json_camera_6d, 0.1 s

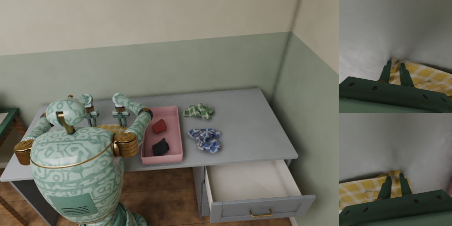R -332 88 1702, 5 89 46, 100 -1 -10, 23. L -555 91 1722, 6 89 46, 100 -4 -4, 23. Base. Camera 1179, -7 -75 -66
{"right": {"position": [-0.332, 0.088, 1.702], "rotation": [0.082, -0.463, 0.882, 0.995, -0.008, -0.097], "gripper": 0.023}, "left": {"position": [-0.555, 0.091, 1.722], "rotation": [0.019, -0.458, 0.889, 0.998, -0.045, -0.044], "gripper": 0.023}, "base": [0.000, 0.000, 0.000]}

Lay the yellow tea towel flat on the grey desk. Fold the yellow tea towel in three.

{"right": {"position": [-0.336, 0.091, 1.705], "rotation": [0.082, -0.463, 0.883, 0.995, -0.008, -0.097], "gripper": 0.017}, "left": {"position": [-0.552, 0.093, 1.724], "rotation": [0.017, -0.457, 0.889, 0.998, -0.047, -0.044], "gripper": 0.017}, "base": [0.000, 0.000, 0.000]}
